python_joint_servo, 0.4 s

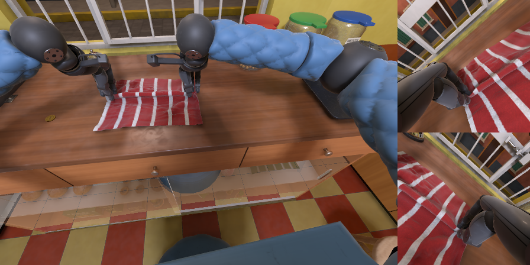R joints 97 23 -82 101 53 -92 79, 592 -59 950, 0 0 -100, 100 -9 0, 0, tips 16 33 123, 23 46 124, 6 47 125, -13 47 121. L joints 89 41 -70 102 55 -82 53, 619 180 951, 0 0 -100, -100 9 0, 0, tips 15 -36 125, 24 -48 124, 6 -48 125, -13 -48 121. Torso joints 270. Camera 168 -13 1265, 61 -12 -78, -18 -98 0
right.servo_j([1.696, 0.398, -1.424, 1.754, 0.918, -1.603, 1.383])
right.gripper.move(0.000)
right.move_thumb(0.016, 0.033, 0.123)
right.move_index(0.023, 0.046, 0.124)
right.move_middle(0.006, 0.047, 0.125)
right.move_ring(-0.013, 0.047, 0.121)
left.servo_j([1.549, 0.710, -1.217, 1.788, 0.963, -1.435, 0.924])
left.gripper.move(0.000)
left.move_thumb(0.015, -0.036, 0.125)
left.move_index(0.024, -0.048, 0.124)
left.move_middle(0.006, -0.048, 0.125)
left.move_ring(-0.013, -0.048, 0.121)
torso.move(0.270)

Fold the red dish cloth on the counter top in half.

right.servo_j([1.807, 0.401, -1.355, 1.760, 1.036, -1.689, 1.348])
right.move_thumb(0.021, 0.065, 0.109)
right.move_index(0.022, 0.029, 0.115)
right.move_middle(0.006, 0.038, 0.119)
left.servo_j([1.659, 0.688, -1.156, 1.793, 1.060, -1.561, 0.910])
left.move_thumb(0.022, -0.074, 0.106)
left.move_index(0.022, -0.029, 0.114)
left.move_middle(0.006, -0.037, 0.119)
torso.move(0.272)
